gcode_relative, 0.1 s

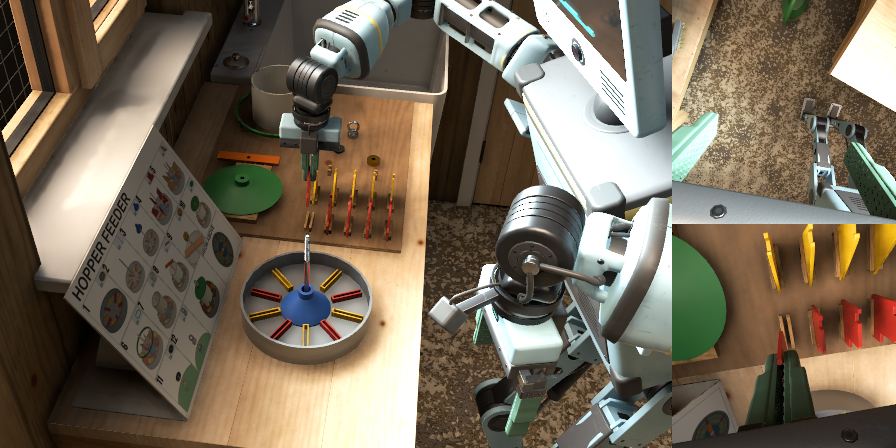R 474 -332 130, 1 1 -100, -98 22 -1, 3. L 358 375 398, 0 0 -100, 0 -100 0, 110. Base. Camera 633 862 1082, -13 -73 -67, -99 15 4

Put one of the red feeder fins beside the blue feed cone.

T1 G91 G1 X10.4 Y19.3 Z5.6 A-0.1 B-0.1 C9.6 S0.4
